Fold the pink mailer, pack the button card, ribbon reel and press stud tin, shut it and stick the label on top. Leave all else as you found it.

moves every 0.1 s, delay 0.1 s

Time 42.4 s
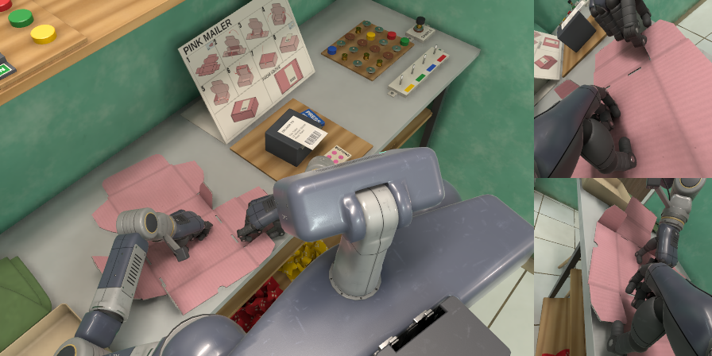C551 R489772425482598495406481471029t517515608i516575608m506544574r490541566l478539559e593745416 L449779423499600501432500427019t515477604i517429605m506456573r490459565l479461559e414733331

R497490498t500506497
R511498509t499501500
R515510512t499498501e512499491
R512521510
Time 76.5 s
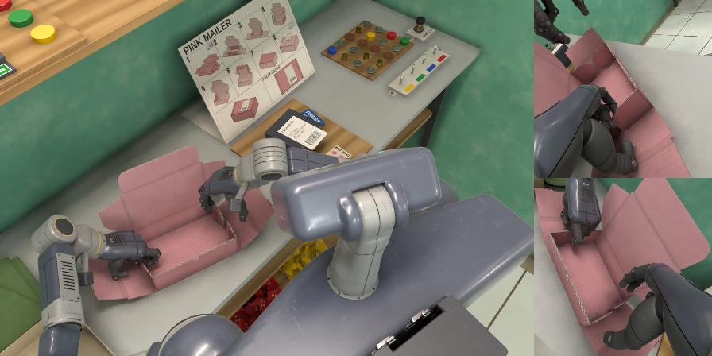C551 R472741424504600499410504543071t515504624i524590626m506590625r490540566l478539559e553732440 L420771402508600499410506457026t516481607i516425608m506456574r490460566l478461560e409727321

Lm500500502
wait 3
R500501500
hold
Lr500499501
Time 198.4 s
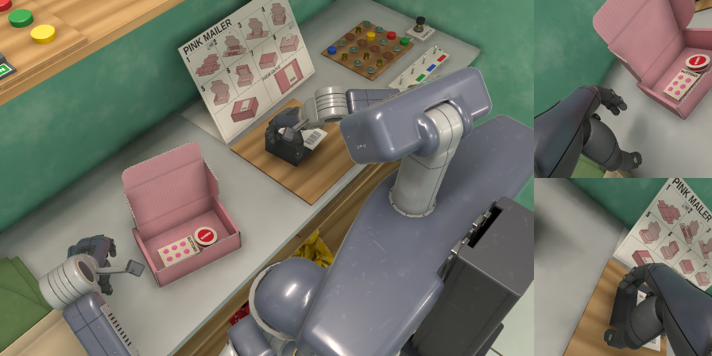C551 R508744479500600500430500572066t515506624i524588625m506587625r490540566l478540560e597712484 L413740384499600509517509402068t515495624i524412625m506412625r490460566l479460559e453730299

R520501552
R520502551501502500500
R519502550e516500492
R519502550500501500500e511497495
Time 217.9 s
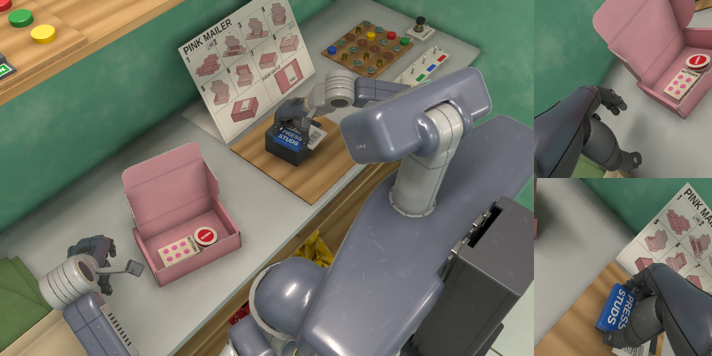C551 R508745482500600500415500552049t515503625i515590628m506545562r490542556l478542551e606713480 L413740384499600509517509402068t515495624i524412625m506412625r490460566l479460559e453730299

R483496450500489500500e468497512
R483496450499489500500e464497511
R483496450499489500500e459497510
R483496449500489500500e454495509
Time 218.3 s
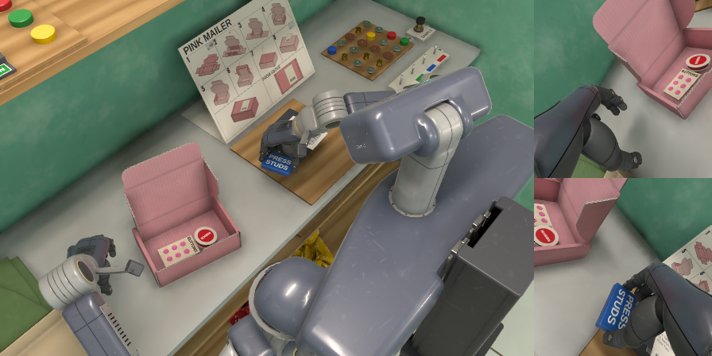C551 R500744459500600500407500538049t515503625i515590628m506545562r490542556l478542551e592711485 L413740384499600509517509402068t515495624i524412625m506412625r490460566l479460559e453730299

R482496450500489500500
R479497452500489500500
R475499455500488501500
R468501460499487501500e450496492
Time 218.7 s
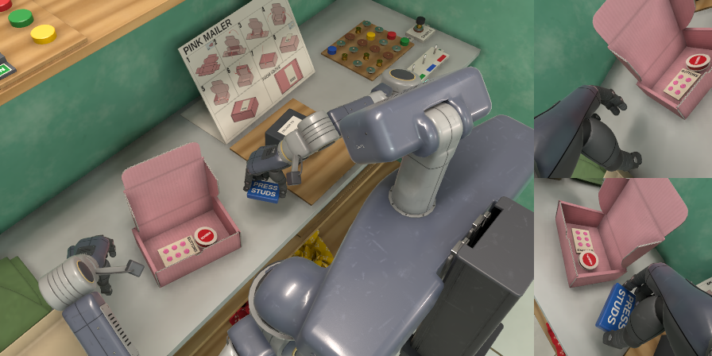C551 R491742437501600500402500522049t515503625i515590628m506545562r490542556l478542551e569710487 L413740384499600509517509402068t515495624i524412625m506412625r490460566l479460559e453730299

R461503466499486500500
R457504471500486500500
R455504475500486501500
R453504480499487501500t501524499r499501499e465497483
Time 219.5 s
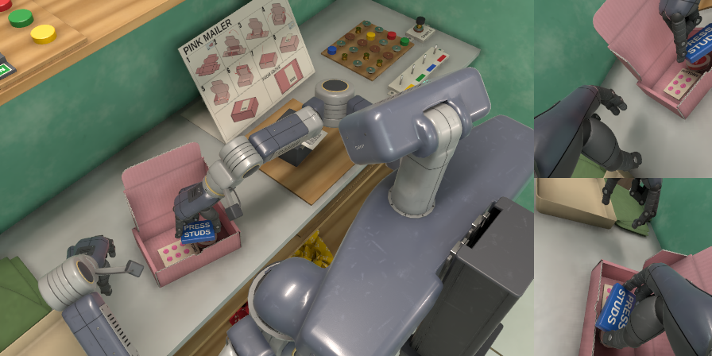C551 R453746413501600500402501482049t515503625i515590628m506545562r490543556l478542551e532707474 L413740384499600509517509402068t515495624i524412625m506412625r490460566l479460559e453730299

R491500501
hold
hold
hold
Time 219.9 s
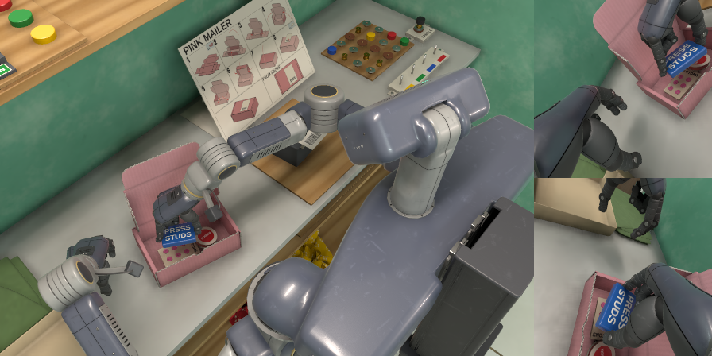C551 R445747412501600500402501478049t515503625i515590628m506545562r490543556l478542551e528707471 L413740384499600509517509402068t515495624i524412625m506412625r490460566l479460559e453730299

R501499500500500501500
R498510505
R493528514
R492542518e507519499
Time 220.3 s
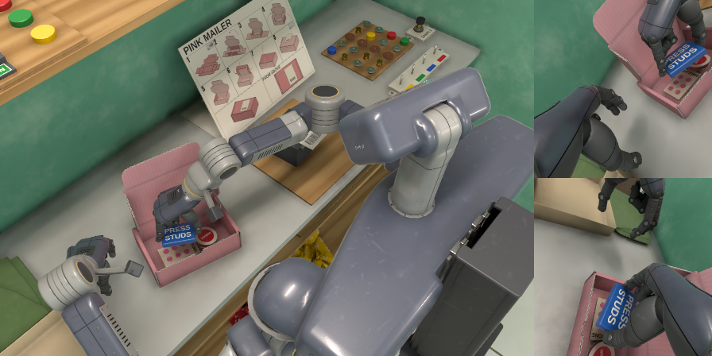C551 R444749413500600500402500478049t515503625i515590628m506545562r490543556l478542551e529708471 L413740384499600509518509402068t515495624i524412625m506412625r490460566l479460559e453730299

R495549513e506520497
R498541506
R501524501
R502511500t501523499i501485500
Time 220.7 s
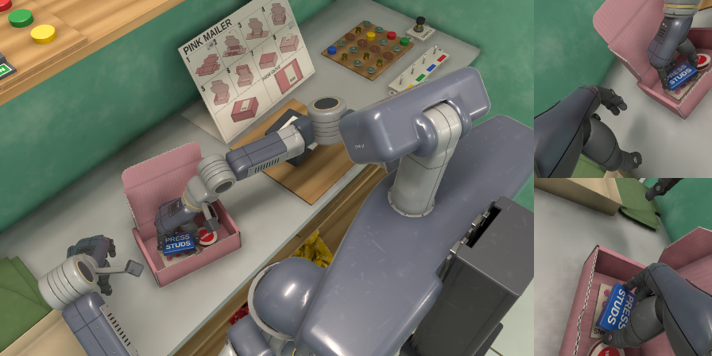C551 R441768418500600500402500478049t515502625i515589628m506545562r490543556l478542551e531717470 L413740384499600509517509402068t515495624i524412625m506412625r490460566l479460559e453730299

hold
hold
hold
hold
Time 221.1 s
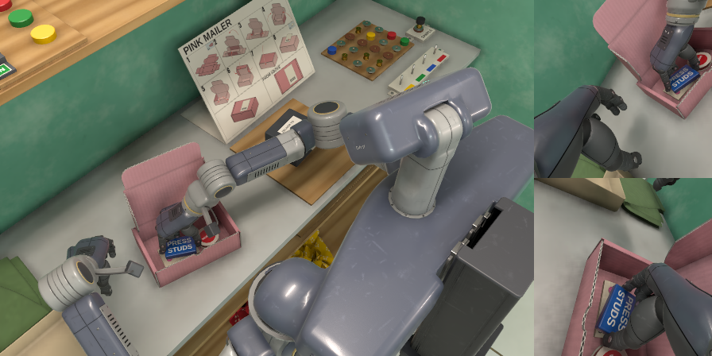C551 R441770418501600500402501478050t515501625i516587628m506545562r490543556l478542551e531718469 L413740384499600509518509402068t515495624i524412625m506412625r490460566l479460559e453730299

hold
hold
L502499500
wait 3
Rt500512501i500494501
Rt500501500i500501500
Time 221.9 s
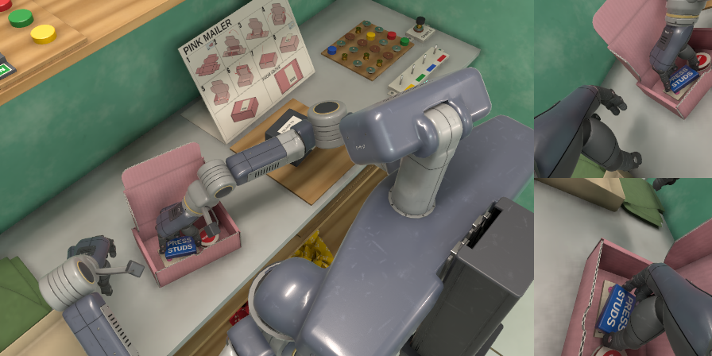C551 R441770418500600500402500478050t515501625i516587628m506545562r490543556l478542551e531718469 L413740384499600509517509402068t515495624i524412625m506412625r490460566l479460559e453730299

Rt500499500
hold
R502499500
R502497500
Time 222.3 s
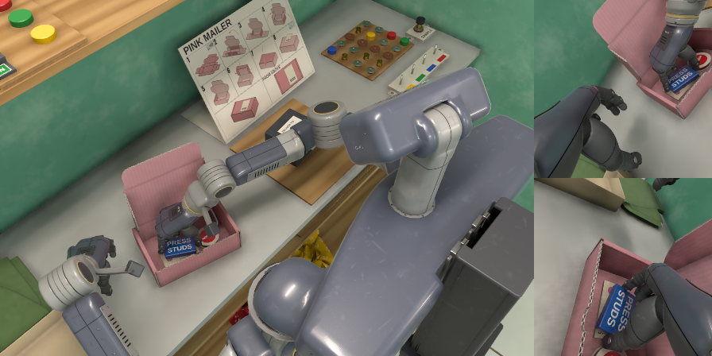C551 R441771418500600500402500478053t515498624i516588628m506545562r490543556l478542551e531718469 L413740384499600509518509402068t515495624i524412625m506412625r490460566l479460559e453730299

R502489500
R501478500
R504467496t500501500e496483504
R510457489500501500500t500496500i500506499m500499505r500498504l500499504e494478504
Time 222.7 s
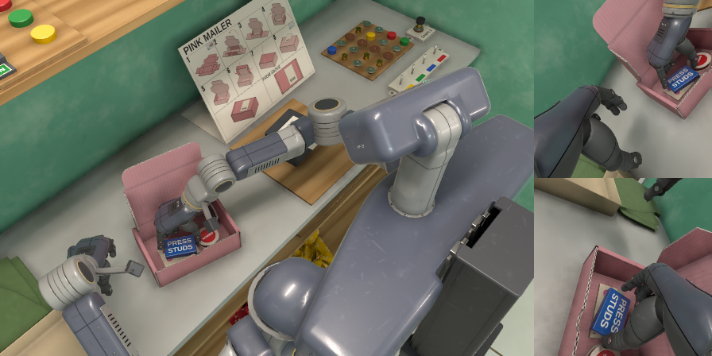C551 R441764418500600500402500478052t515499625i516588628m506545562r490543556l478542551e531717470 L413740384499600509517509402068t515495624i524412625m506412625r490460566l479460559e453730299

R518456487500506500500i499507498m500499506r500499504l500499503e497480505
R527465490500512500500t500496500i499508498m500501507r500498507l501498506e502485507
R532477496500516501500i499506498m500500506l501499503
R533485500500518501500i500507498m500500505r500500504l500500503
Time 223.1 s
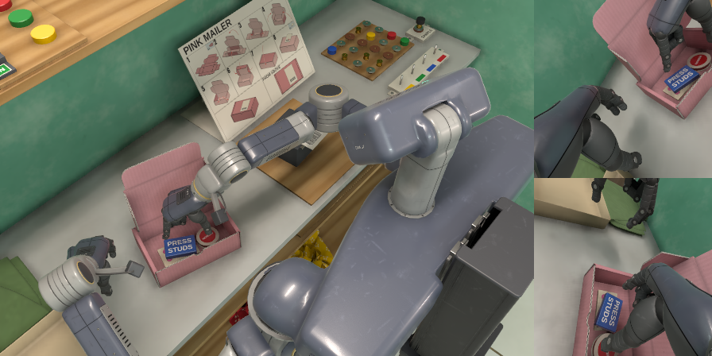C551 R450748414499600500400499491058t515495624i515592627m507544569r490541561l478540556e531708472 L413740384499600509517509402068t515495624i524412625m506412625r490460566l479460559e454730299

R533490503500519501500m500499504r500500502l500500502
R533493505501519501500r500500502
R535495508501519500500e506497505 L501499500
R537495511500519500500r500500502l501500501e508497506
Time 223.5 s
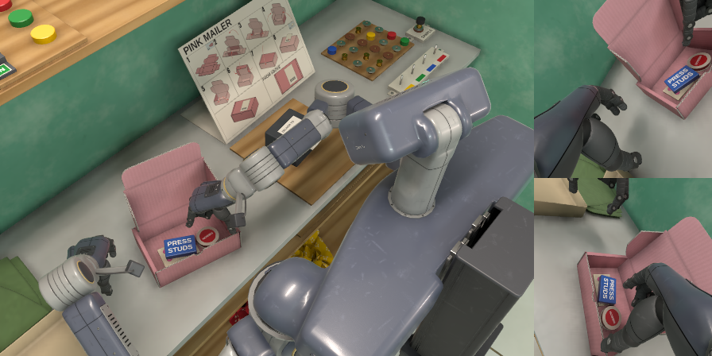C551 R464743415497600501402497519059t515495624i515594627m506543574r490541565l478540558e534707475 L413740384499600509517509402068t515495624i524412625m506412625r490460566l479460559e453730299

R539495514500518500500
R541495518501518500500
R541495520501519501500l500500501e514499508
R541496520500519501500e515483511
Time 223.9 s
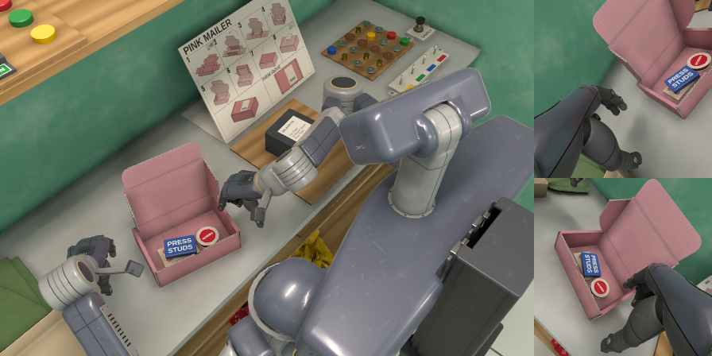C551 R481741422496600502411495546059t515495624i515594627m506543574r490541566l479540559e539707478 L413740384499600509517509402068t515495624i524412625m506412625r490460566l479460559e453730299

R532497515500515500500e511478510
R516499507e504487503
hold
hold
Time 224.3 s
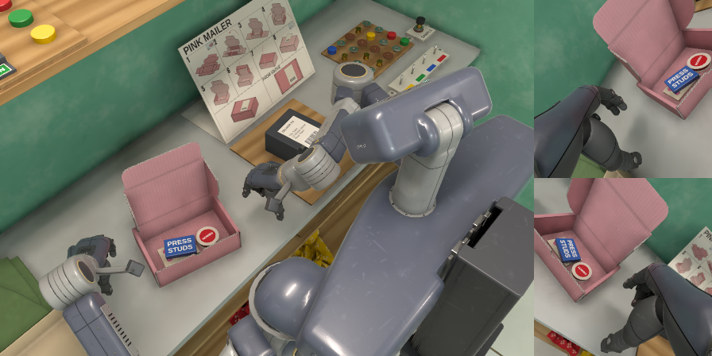C551 R492740428495600503421494561059t515495624i515594627m506543574r490541566l478539560e544701482 L413740384499600509517509402068t515495624i524412625m506412625r490460566l479460559e453730299

R501500500
Li500499500
Lt500504501i499495501m500497501r500501504l500501501
Lt500510500i498492501m499491501r499499525l502504513
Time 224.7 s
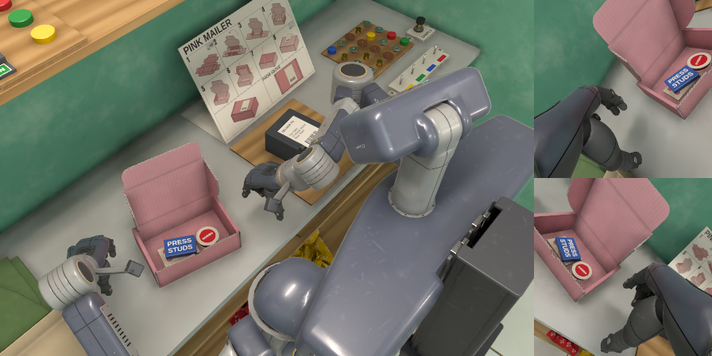C551 R492740428496600503420495560059t515495624i515594627m506543574r490541566l478539560e544701482 L413740384499600509517509402068t515495624i524411625m506412625r490460567l478460559e453730299

Lt500515499i498486499m498485500r497473550l499491538
Lt501513498i498491499m498485499r497443549l494458547
Li499492498r499443529l491437530
Lr500462506l494449507
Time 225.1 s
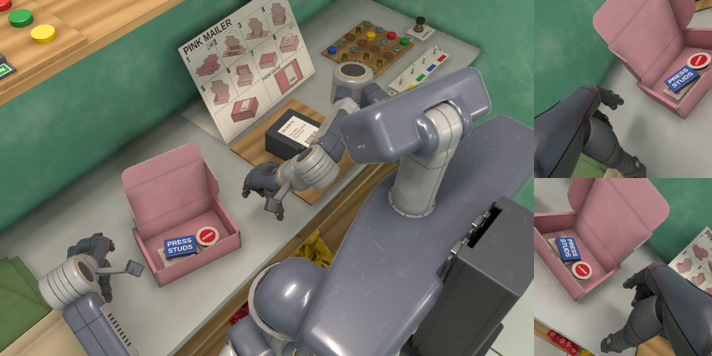C551 R491740428496600503420495560059t515495624i515594627m506543574r490541566l478539560e544701482 L413740384499600509517509402096t515510624i521397625m505396625r487423622l475439607e453730299

Lr501484498l499475495
Lr500490498l501490495
Ri500505498 Lr500493499l500493496
Rt500499500i501506498m500500503
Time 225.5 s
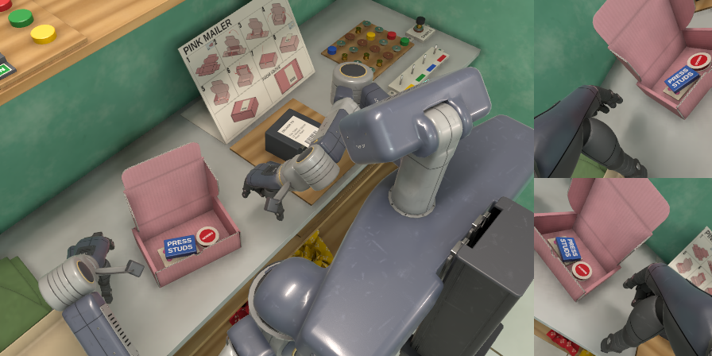C551 R492740428496600503420495560059t515495624i515594627m506543574r490541566l478539560e544701482 L413740384499600509517509402096t515512623i521395624m504394625r488396621l473400604e453730299

Rt500497499i503508498m499504520 Ll499496498
Rt500495499i506510498m498525543
Rt500494499i507510498m499549545
Rm500557529
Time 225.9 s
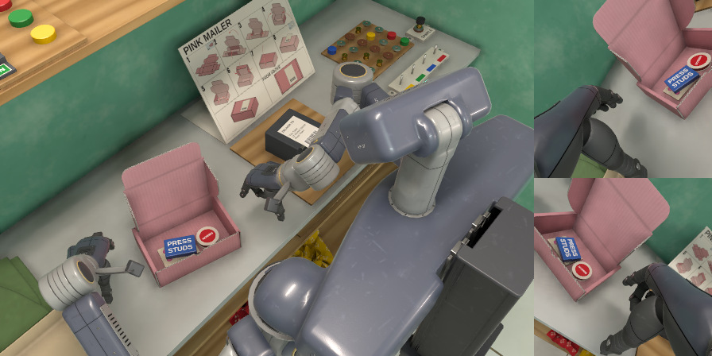C551 R492740428496600503420495560072t515491624i520600626m504555607r490541566l478539560e544701482 L413740384499600509517509402096t515512623i521395624m504394625r488393621l472396602e453730299

Rm502534509
Rm501519501
hold
hold
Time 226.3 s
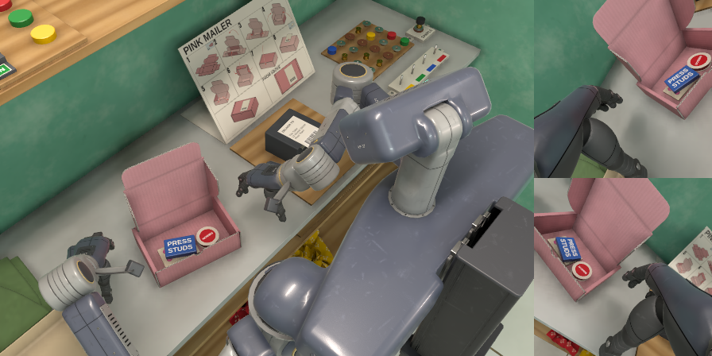C551 R492740428496600503420495560096t515488623i523606624m506603626r490541566l478539560e544701482 L413740384499600509517509402096t515512623i521395624m504394625r488393621l472395602e453730299

R499502502498504506500t500511501i500490501m500492499e505497502 L493498510500501493500t500488501i500511501m500508500r500507500l500505503
R496505505495508511500t500517501i500485501m500489499e512495506 L486497521500502485500t500483501i500516501m500513500r500513500l501509505
R494507507493510513500t500515501i500486501m500489500e515504506 L483497526500503482500t500484501i500514500m500513500r500513500l501509505
R494507508493510514500t500513500i501489500m500488500e516513504 L483497525500503482500t499487500i500512500m500513500r500512500l501509504
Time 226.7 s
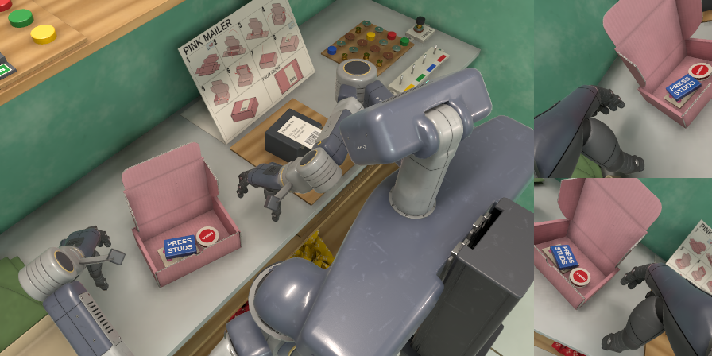C551 R490742429485599499426490567079t515501624i523593625m506596625r490541566l478539560e546700483 L409739390514599508516506402078t516499624i521408625m504403625r488403621l472402606e448727304

R493507508494509514500t500507500i501489500m500488500 L484497524500502483500t499493500i500506500m500512500r500513500l500510503
R490508511494508513500t500507500i500491500m500488500 L485497525500502483500t500493500i500506500m500511500r500512500l500511502
R480512519496506510500t500505500i500496500m501495500 L488498530500502483500i500505500m500505500r500505500l500505501
R473514525498504506500t500501500m501500500 L494500536500502484500t500498500i500502500m499500500r500503500l500503500
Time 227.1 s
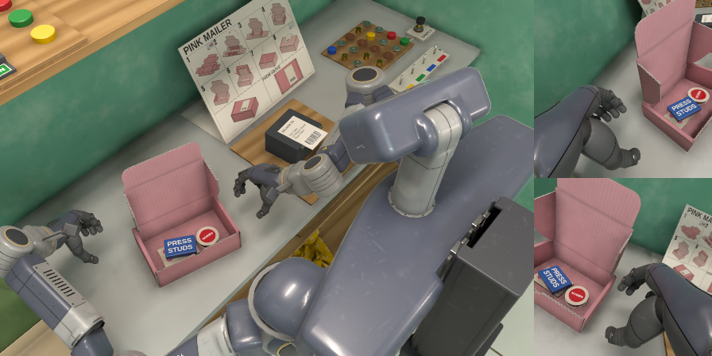C551 R484745433466594493439483577056t515511624i524581626m506582625r490541566l478539560e553707485 L403738401541591507513502401056t515489624i521417625m504418625r488418621l473415610e437718320

R482509518t500507500i500497500m500498500r500500499l501500499 L508504540500501490500t500490499i500505500m500501500e493491536
R495502507t500501500i500499500m500498500l501500500 L520506539499500496500t500498500i500502500m500501500e499500522
R501499500500500501500t500505500i500497500m500496500l500500499 L517504523t501491500i500506500m500504500
Rt500498500i500501500m500499500l500499500 Lt500504500i500499500m500501500
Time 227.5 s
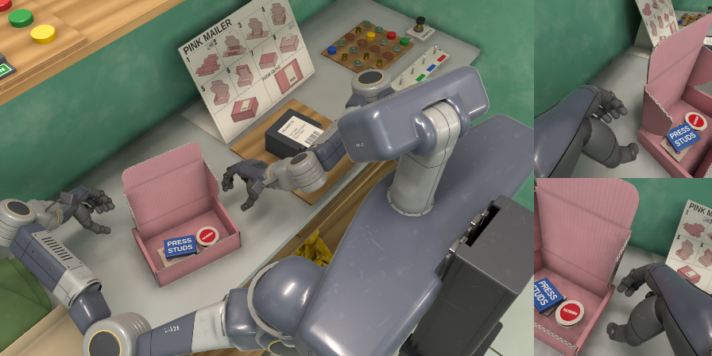C551 R477749440462592492441482579050t515515624i524579626m506581625r490541566l479539559e558710485 L407740418553585506511499401048t515483624i521421625m504419625r488419621l473417610e434714336

Lt500504500
Rm500501500r500500501
hold
hold
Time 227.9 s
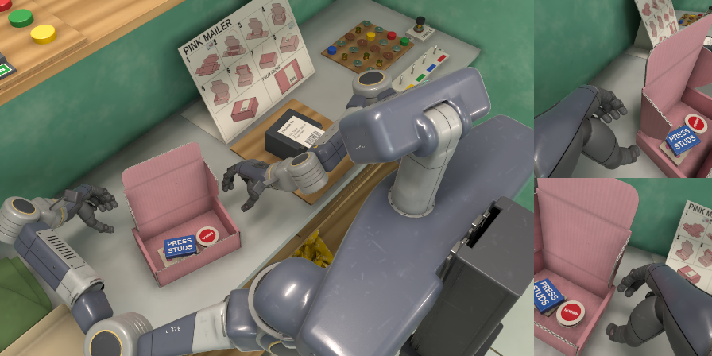C551 R477748439462592492441482579051t515514624i524580626m506580625r490540566l479539559e558710486 L407740419553585506512500401051t515486624i521420625m504420625r488419621l473417610e434715336

R496515496
R491529493
R491526493
R493516495 L504499501
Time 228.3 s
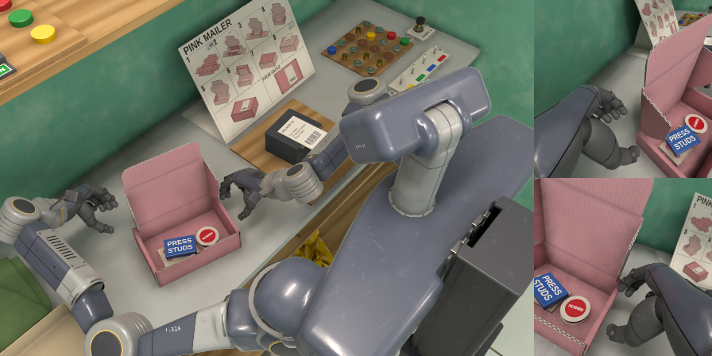C551 R474757438462592492441482579052t515513624i524580626m506580625r490540566l479539559e556714484 L407740419553585506512500401051t515486624i521420625m504420625r488419621l473417609e434715336

R499514496 L518499509
R504515497e501506498 L531499514501500500500
R505515498e501503499 L530498507502499500500
L521500495503497500500
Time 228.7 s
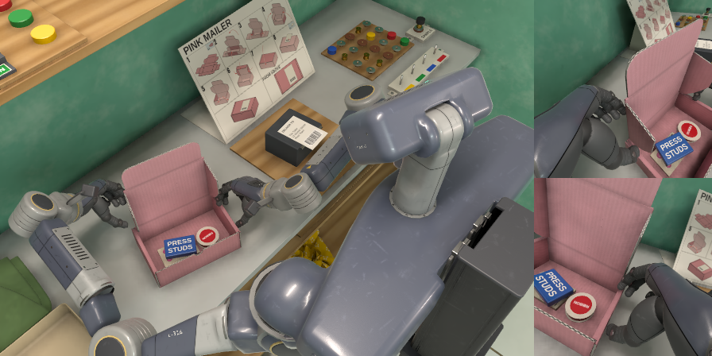C551 R473760436459591494442479579054t515513624i526584625m506580625r490540566l479539559e555717482 L416739422552585507512501401051t515486624i521420625m504420625r488419621l473417609e435718335

Ri497494500 L515504483507495500500
Ri496493500 L515506477510494501500
Ri496493500 L514508477510494501500e526531467
Ri496492501 L512509480509495501500e527528473
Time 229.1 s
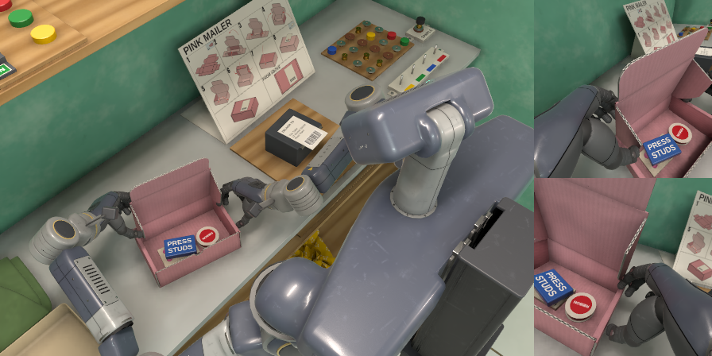C551 R473760436458591494442478578054t515513624i526584625m506580625r490540566l479539559e555717482 L423741415550584521520512403053t515486624i521417625m504419625r488419621l473417609e442729324

Ri496491501 L511511482508496501500i500504500e526526480
L510514483506497500500t500499500i500502500r500503500l500502500
Ri495490500 L509516486t500494500i500503500l500504500
Rt502500500i495489500 L507516488t501491499i500504500m500503500
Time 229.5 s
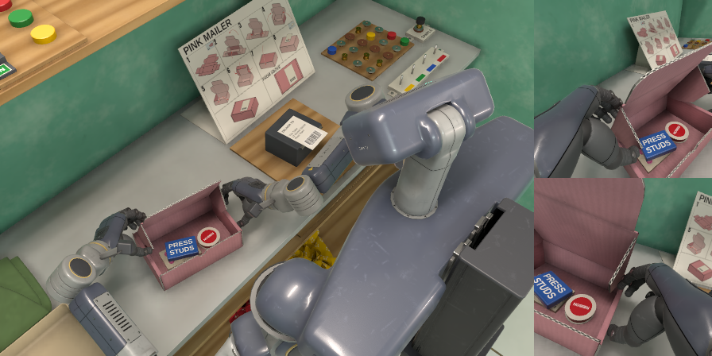C551 R473760436458591494442478578054t514513624i526584626m506580625r490540566l479539559e555718482 L428745408547581534526524407054t515486624i521416625m504417625r488420621l473418610e454741314

Ri495488500 L506517489496502500500t501493500m500503500
Rt503500500i495487499 L505518490494503499500
L503518492491505498500t500501500i500499500m499503500
Ri495486499 L501516495490506499500t500503500m499503500
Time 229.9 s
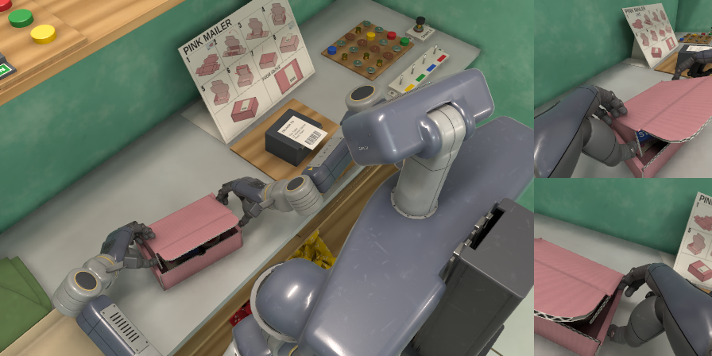C551 R473760436458590494442478578054t513513624i525583626m506580625r490540566l479539559e555717482 L430752403548582530524520405046t515479624i521420625m505416625r488422621l473421609e459745312

Rt504501500i495486499 L500511497493504499500t500504500i500501500m499504500r500497500l500497500
Lt500507500i500501500
Ri496486499 Lm499505500
Rt504502501i496485499 Lm499506500
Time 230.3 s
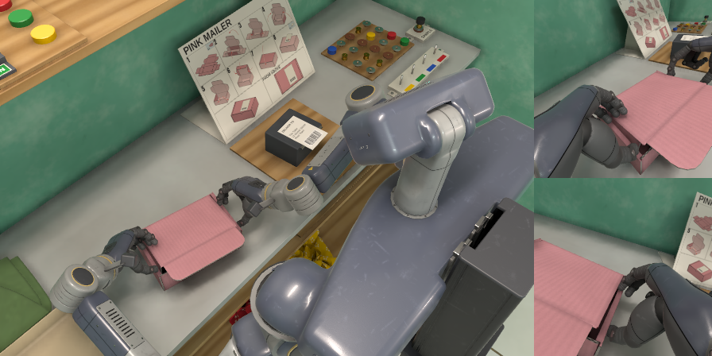C551 R473760436458590495442477578054t514512624i524583625m506580625r490540566l479539559e555717482 L431754402550584522520514403052t515484624i521420625m505415625r488419621l473418610e457743312

R502511499t505496501i496490500m500505500 L499501499497500500500t500506500i500495500m498503500r500496500l500495500
R505503501t505487500i495499501m500513500 L494485494495500501500t500513500i500487500m498494500r500487500l500489498
R507495504497500494500t505485500i495501501 L490468489493500503500t500520500i500480500m498485500r500480500l500484495e479473493
R502491509496495491500t504485499i495503501 L498463489489500506500t500517500i500482500m499482500r500479500l500485494
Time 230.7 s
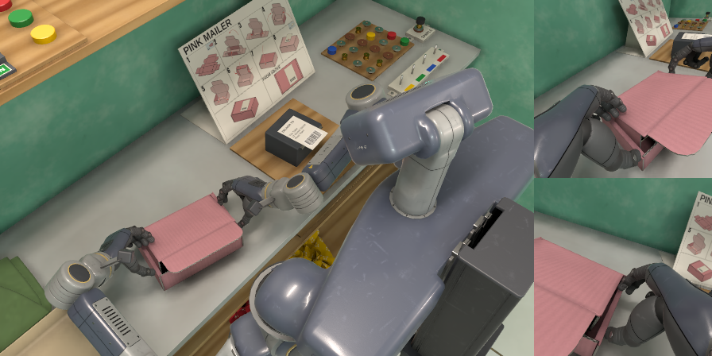C551 R474760437460591494441480578065t516506625i522583626m506589626r490540566l479539559e555717483 L429750400549585519520510402068t515495624i521411626m503412625r488411622l472410609e455741312

R494489511496489488500t499495500i500506500 L510467492485499508500t500514499m500481499l499488495
R491489513496487487500t497501500i504508499 L516471496484498508500i500494499m501490500
R490489512496486488500t497504500i505507499e503471507 L517474498484498508500m501496500l500498499
R490490512496486488500t498503500 L519476499484499509500m501501500
